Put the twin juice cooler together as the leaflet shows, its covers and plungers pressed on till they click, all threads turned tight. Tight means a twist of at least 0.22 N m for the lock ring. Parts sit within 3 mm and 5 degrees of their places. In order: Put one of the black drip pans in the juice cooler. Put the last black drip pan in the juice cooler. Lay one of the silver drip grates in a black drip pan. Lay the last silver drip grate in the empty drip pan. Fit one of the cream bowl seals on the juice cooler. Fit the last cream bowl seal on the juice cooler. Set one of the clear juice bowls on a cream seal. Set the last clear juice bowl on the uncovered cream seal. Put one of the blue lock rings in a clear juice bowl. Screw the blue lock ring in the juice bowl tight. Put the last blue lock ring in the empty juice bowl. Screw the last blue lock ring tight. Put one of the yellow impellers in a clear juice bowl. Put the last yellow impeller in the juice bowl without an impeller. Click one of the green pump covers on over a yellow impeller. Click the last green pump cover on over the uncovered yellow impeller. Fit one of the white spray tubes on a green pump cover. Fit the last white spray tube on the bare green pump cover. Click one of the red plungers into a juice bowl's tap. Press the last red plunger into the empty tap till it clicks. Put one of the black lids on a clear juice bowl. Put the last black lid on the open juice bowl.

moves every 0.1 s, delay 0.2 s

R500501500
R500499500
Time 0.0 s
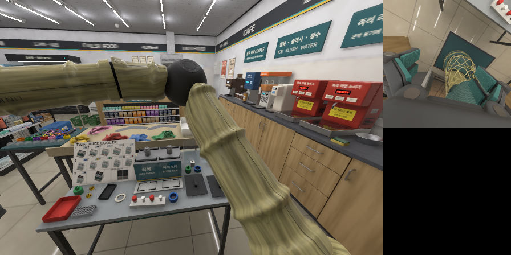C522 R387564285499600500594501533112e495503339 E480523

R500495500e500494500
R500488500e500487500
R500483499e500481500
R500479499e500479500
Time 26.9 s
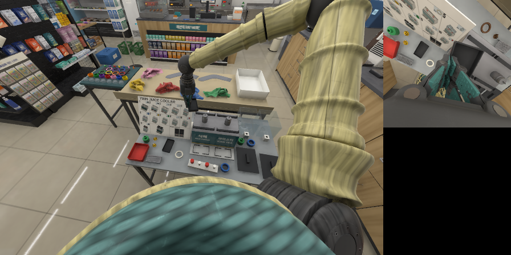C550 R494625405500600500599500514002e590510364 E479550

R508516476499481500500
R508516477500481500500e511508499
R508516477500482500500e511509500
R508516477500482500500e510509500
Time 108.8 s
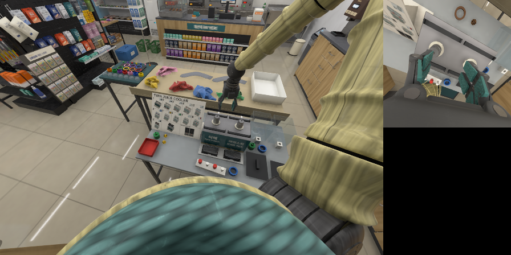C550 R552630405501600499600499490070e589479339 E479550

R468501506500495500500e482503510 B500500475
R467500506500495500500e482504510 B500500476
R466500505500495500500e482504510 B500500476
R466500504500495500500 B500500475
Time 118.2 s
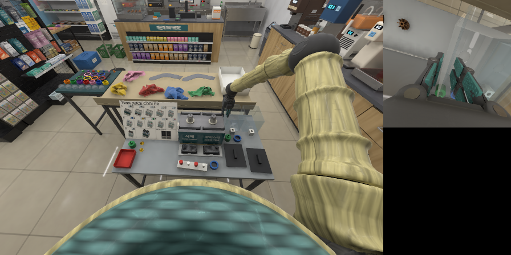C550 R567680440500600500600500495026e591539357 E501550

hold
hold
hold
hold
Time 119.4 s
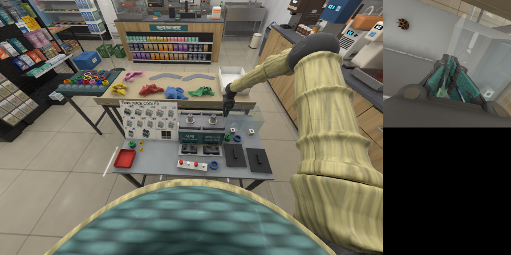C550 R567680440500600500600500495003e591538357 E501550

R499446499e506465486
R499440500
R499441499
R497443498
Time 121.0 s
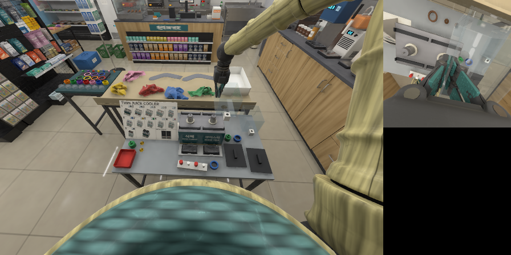C550 R537615417499600500600501494003e583487331 E501550

R473503480
R486501490
hold
R500499500
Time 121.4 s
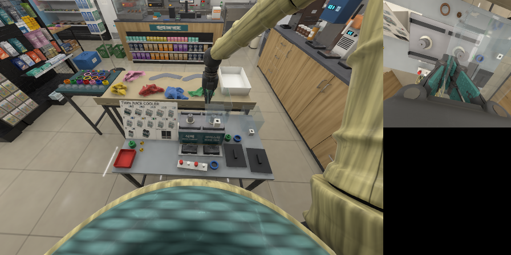C550 R522617406500600500600500495003e573482329 E501550

hold
hold
hold
hold
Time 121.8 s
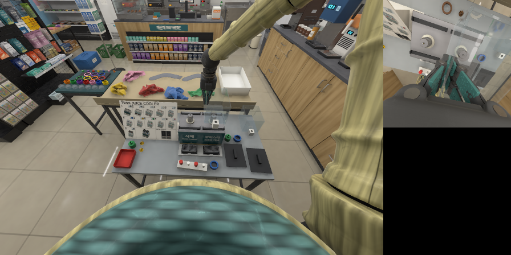C550 R520617405499600500600501495003e572482329 E501550

hold
R500505500500499497500
R499512499500499496500
R498516499500500497500
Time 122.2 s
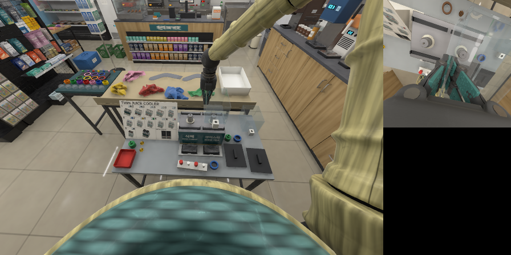C550 R520617405500600500600500495003e572482329 E501550

R499515500
R501509499
R501502499
hold
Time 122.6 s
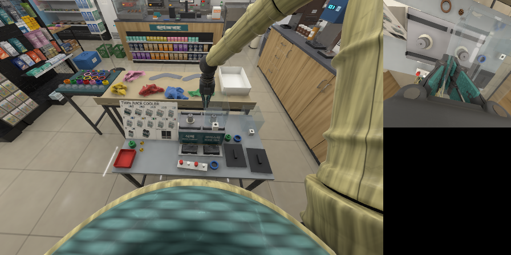C550 R520624405502600500600498495003e568484331 E501550

hold
R499499500
hold
hold
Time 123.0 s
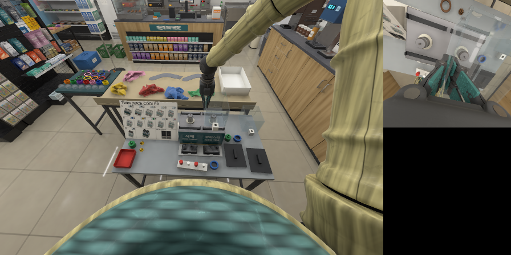C550 R520624405502600500600498495003e568484332 E501550

hold
R500500500
R501501500
R501504500
R501507500
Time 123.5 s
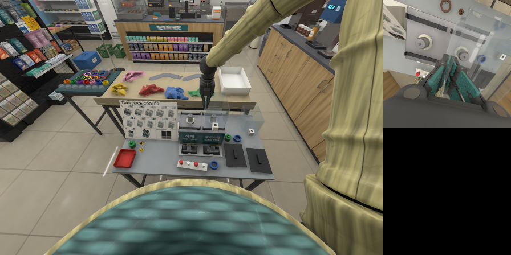C550 R520624405502600500600498495003e568485332 E501550

R501511499501500501500
R502513499501501504500
R503513499500501503500
R502510499
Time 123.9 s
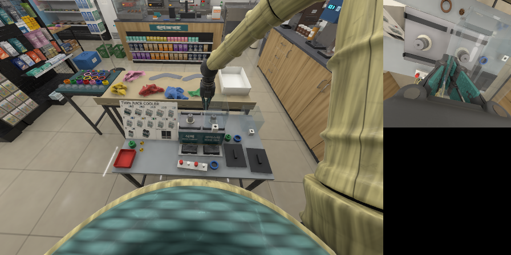C550 R521629405500600501600500495003e568486333 E501550

R502505499
R503500499
R502500499500500498500e502502501
R500502500500500497500e495502503
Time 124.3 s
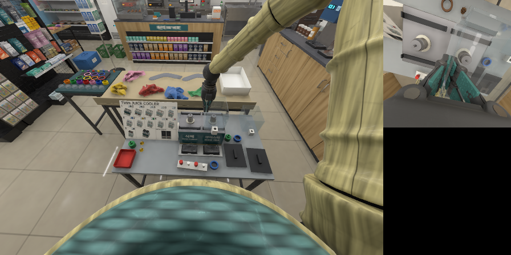C550 R522633405497600501600503495003e571489335 E501550

R498504500499500496500e485500503
R497504500499500495500e481499502
R496505499500500495500e481500502
R497504499e485500502
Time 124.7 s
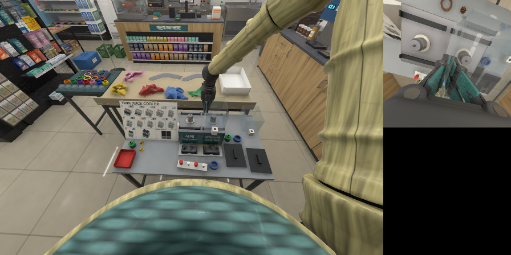C550 R521634405499600500600501495003e571490336 E501550

R498502500500500498500e491500501
Re496499500
hold
hold
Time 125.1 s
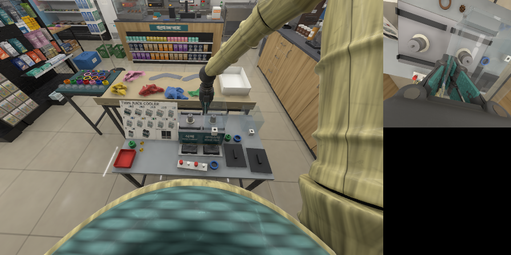C550 R520635405503600500600497495003e566490337 E501550

R500501500501500500510
R500501500501500500508
hold
hold
R500499500
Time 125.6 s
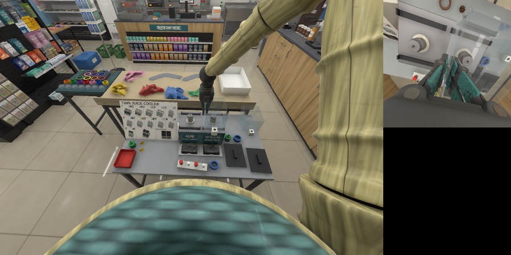C550 R520636405502600500600498495014e566490337 E501550

R500490499
R502481500
R512473504
R525471510499500500512
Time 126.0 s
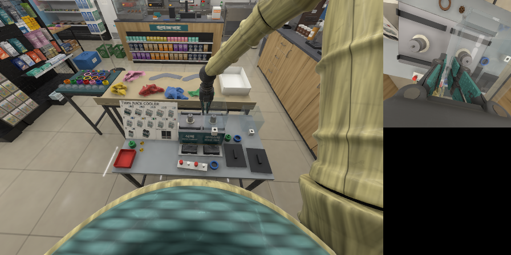C550 R520634405503600501600497495014e566489336 E501550

R539478515
R549488518500501501500
R554494521
R563499524e533509498
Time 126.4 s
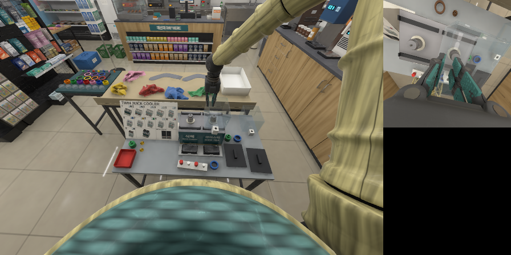C550 R530622409502600500600498495027e575485332 E501550

R503504502500500500500 B500500500
R500507500500500501500
R505507500500500497506
hold
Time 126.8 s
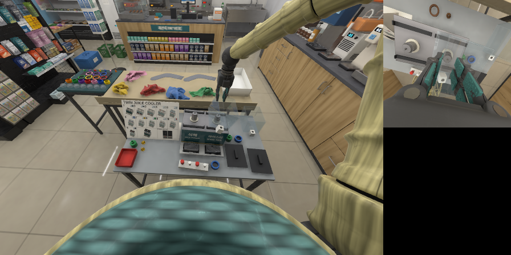C549 R540618413495600499600505494027e589488331 E502550

R492498498
R496501500
R505503503500500500493
R515502506
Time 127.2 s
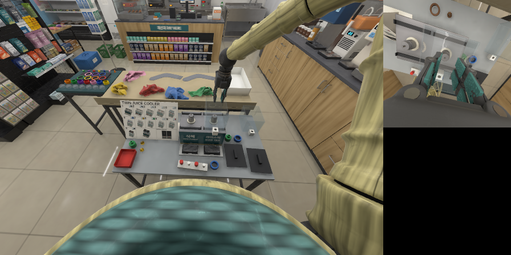C549 R540619413497600499600503494033e587487331 E501550

R526500509500500499500
R540501514e522509500
R550505518500500499500e527513501
R553510520500501499500e526516502
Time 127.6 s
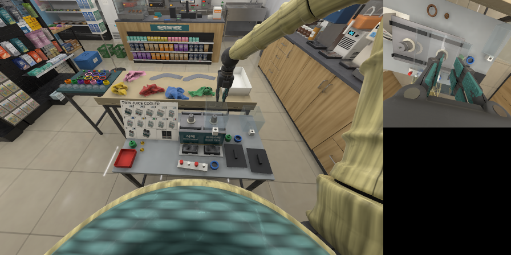C550 R546619415497600499600503494026e589488330 E501550

R551515518e523519504
R548521517501501498500e521521507
R544527516
R541534515
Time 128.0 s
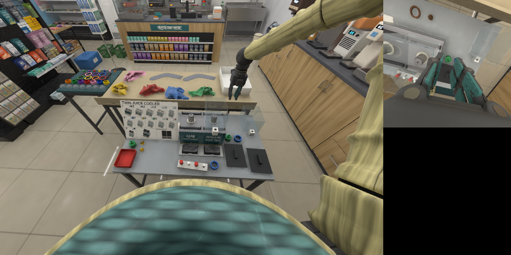C550 R568623423498600498600502493026e600495331 E501550

R539539514501500499500
R536541513
R533541513501500499500
R533542512e512536513
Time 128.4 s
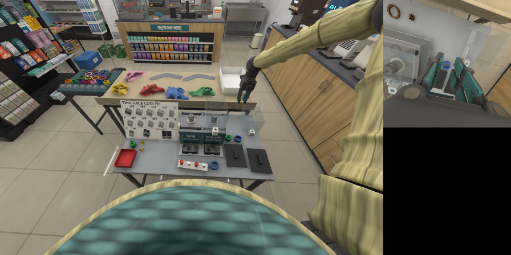C550 R587637430500600499600500492026e608507336 E501550

R530539511501500498500e511534511
R524532509e507527509
R515520506
R505508502
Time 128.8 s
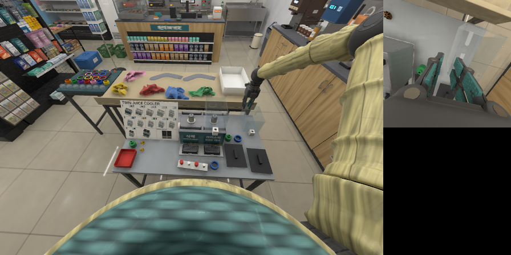C550 R602654435501600499600499492026e613523341 E501550

R500501500
hold
hold
R499501500
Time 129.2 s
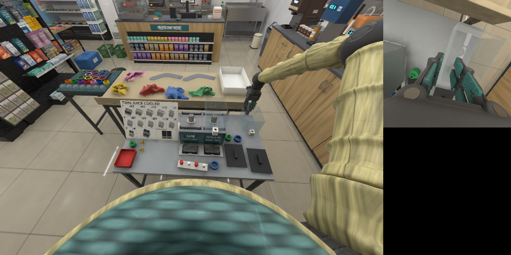C550 R606660437501600500600499492026e614527343 E501550

hold
hold
hold
hold
hold
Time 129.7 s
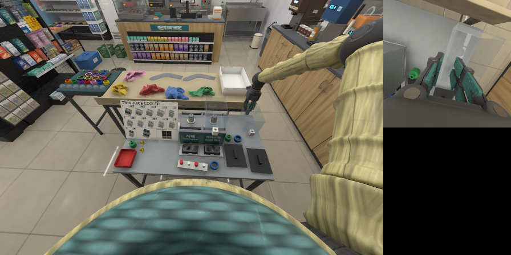C550 R606660437502600500600498492026e614527343 E501550

R499500500
hold
hold
R499501500
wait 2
R500509499500501501500
R501521498
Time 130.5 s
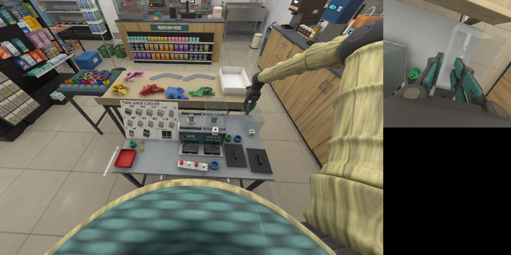C550 R606660437502600500600498492026e614527343 E501550

R502536498
R501544500
R500537500
R500523499
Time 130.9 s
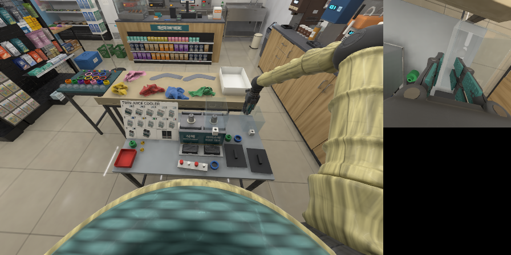C550 R606668437501600500600499492026e614533346 E501550

R500509499
hold
hold
R499501500500500500474
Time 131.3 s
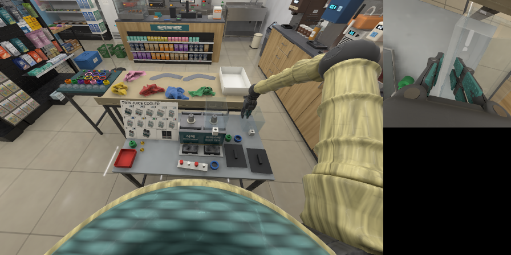C550 R606680436501600500600499492026e613541349 E501550

hold
hold
hold
hold
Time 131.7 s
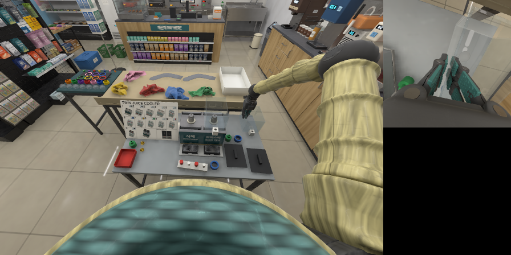C550 R606680436501600500600499492003e613541349 E501550

hold
R500489500e506494495
R500477500e506485492
R499460500
R497447499
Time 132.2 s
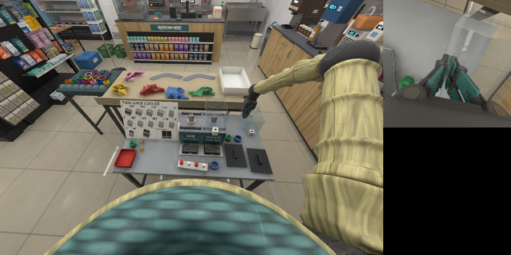C550 R606679436500600500600500492003e614540347 E501550

R492441498500500499500
R488443497
R483446496e495464486
R478448496
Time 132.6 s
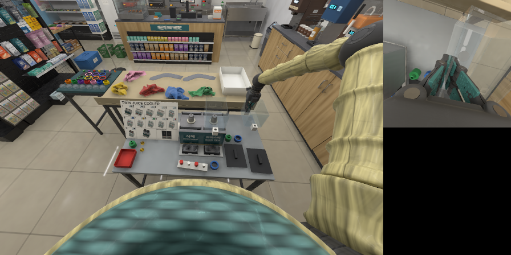C550 R605659436499600500600501491003e615526342 E501550

R475449495
R474449494
R474448494e489469485
R474448495
